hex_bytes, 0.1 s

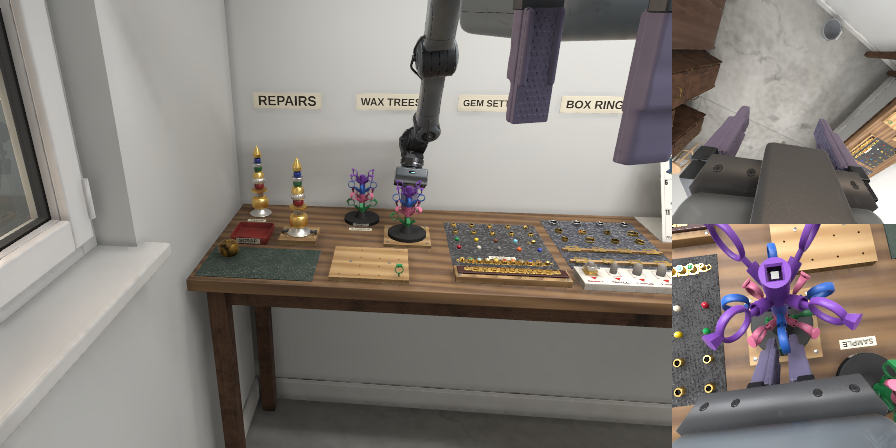R 212 567 1428, -11 85 -51, -99 -8 7, 17. L 148 67 314, 0 100 0, -25 0 97, 94. Base. Camera 628, 0 39 92, 100 1 0

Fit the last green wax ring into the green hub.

7ED80F7CA8127F481BD27800800800800800800000800800800
